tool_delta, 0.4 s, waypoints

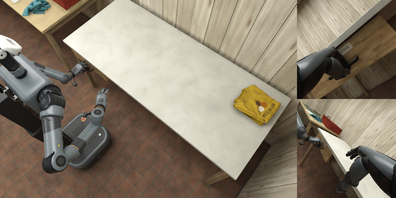R -361 1308 645, 1 91 42, 2 -42 91, 96, tips 17 -13 122, 29 106 123, 6 107 124, -18 107 121. L -589 1543 1060, 47 70 54, -47 71 -52, 0, tips 17 -41 122, 24 -50 123, 6 -48 123, -13 -53 119. Base. Camera 2230, -4 90 44, 100 4 0

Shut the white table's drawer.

R500500499500500500500t500501500i500499501m500500500r500500500 L499493501501500500500t504479491i499511495m500504498r500500500 B500500500
